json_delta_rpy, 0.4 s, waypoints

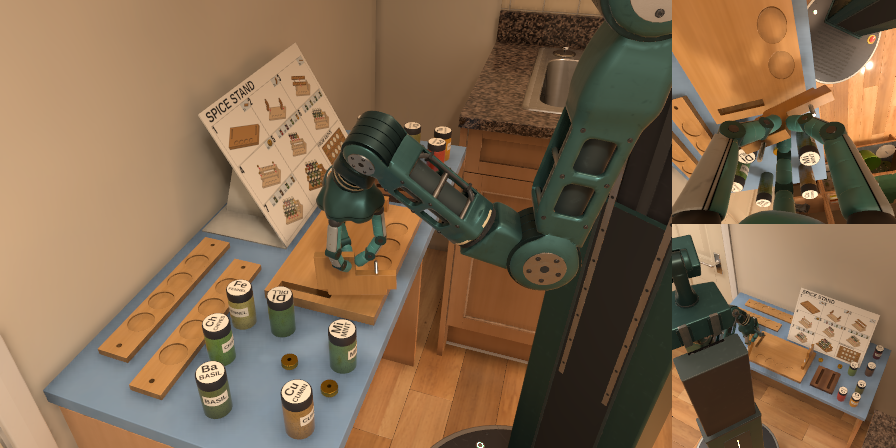R 255 -262 119, 0 0 -100, 18 98 0, 10, tips 0 -13 152, 10 6 152, -13 8 152. Base. Camera 673 311 680, -46 -68 -57, -81 58 -3

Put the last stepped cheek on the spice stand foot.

{"arm": {"position": {"x": -1.7, "y": -1.2, "z": 0.9}, "rotation": {"roll": 0.1, "pitch": 0.1, "yaw": 0.5}, "grip": 0.00, "thumb": {"thumb_x": -2.0, "thumb_y": 16.9, "thumb_z": -8.8}, "index": {"index_x": -8.1, "index_y": -5.1, "index_z": -4.4}, "middle": {"middle_x": 17.0, "middle_y": -19.0, "middle_z": -13.9}}, "base": {"forward": 92.9, "left": -9.1, "turn_left": -11.5}}
